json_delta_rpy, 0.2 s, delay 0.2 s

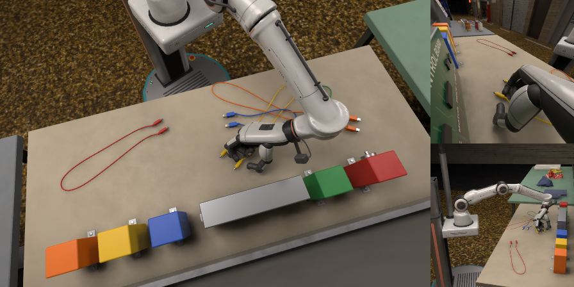R 729 -146 818, 20 -46 -86, -92 -40 0, 13, tips 25 42 154, 24 92 156, 9 62 105, -14 57 93, -30 55 84. Base. Camera 824 -293 1510, -29 16 -94, 59 81 -4

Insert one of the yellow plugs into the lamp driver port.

{"arm": {"position": {"x": 0.9, "y": -1.1, "z": 0.2}, "grip": 0.08, "thumb": {"thumb_x": -0.4, "thumb_y": 3.8, "thumb_z": -0.1}, "index": {"index_x": 0.6, "index_y": -3.3, "index_z": 0.5}}}
